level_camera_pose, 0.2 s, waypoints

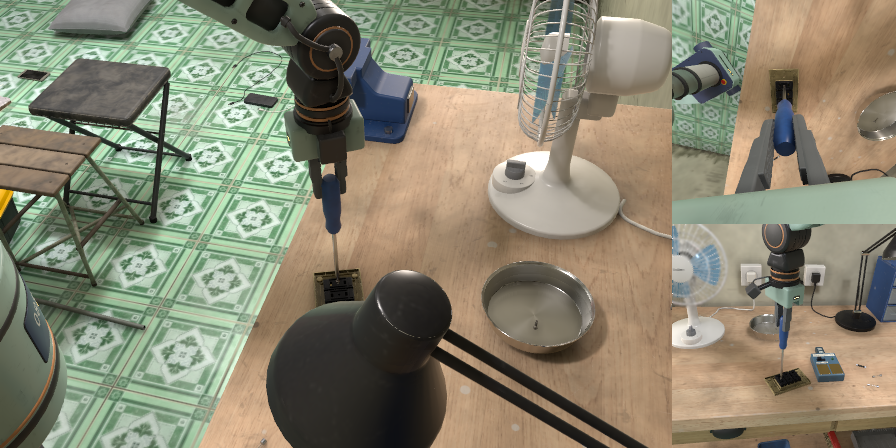R -39 592 672, 0 100 -1, 97 0 25, 19. Camera 775, -4 69 72, 100 5 0
R490648418500600499597500525019

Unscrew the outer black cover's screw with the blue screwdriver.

R490650417500600500556500583000
